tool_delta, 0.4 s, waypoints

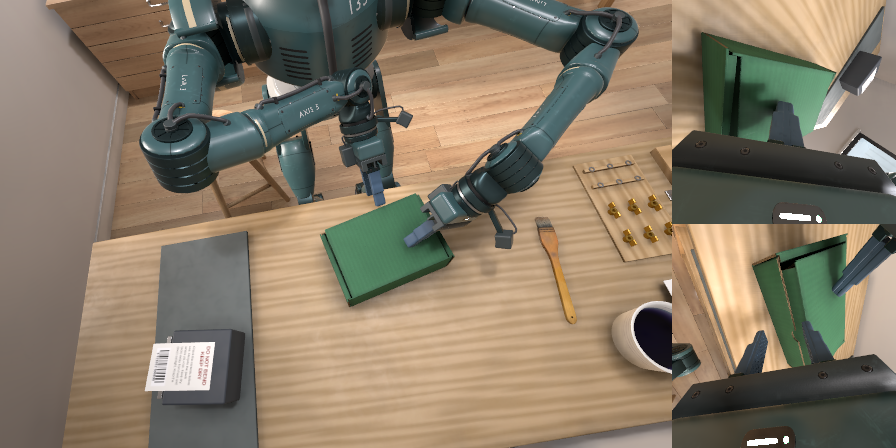R 26 598 321, 19 78 -59, 25 -62 -74, 48. L 91 589 217, -64 72 -26, -64 -69 -34, 0. Base. Camera 680, -8 91 40, 100 9 0

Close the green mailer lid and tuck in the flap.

R500504472500500501491 L497485516504502503501 B500500500
